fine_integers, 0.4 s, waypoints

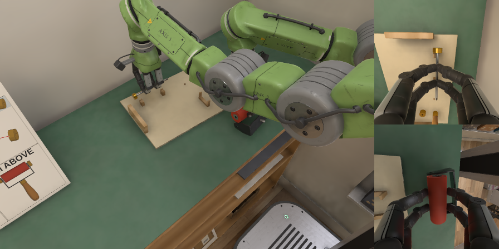R 405 43 68, -32 2 -95, -95 4 32, 31, tips 18 -22 145, 18 26 146, -18 26 146, -18 -21 146. L 658 208 71, 0 0 -100, 99 -12 -1, 0, tips 19 4 145, 18 -5 144, -18 -4 144, -18 6 144. Base. Camera 118 552 712, 44 -41 -80, -67 -74 1
40482,4326,6816,20072,-20961,-3472,3116,1847,-2151,14548,1842,2565,14641,-1842,2606,14622,-1842,-2127,14580,65784,20816,7115,-23489,-20771,19,0,1858,450,14486,1842,-535,14379,-1842,-438,14360,-1842,607,14380,0,0,0

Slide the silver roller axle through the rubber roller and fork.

40131,4075,6182,20351,-22938,-2040,1600,1850,-359,13805,1842,-291,13598,-1842,-304,13522,-1842,606,13346,65741,20798,7146,-23487,-20769,9,0,1855,-1080,13615,1842,1653,13151,-1842,1539,13225,-1842,-1395,13177,0,12,-3
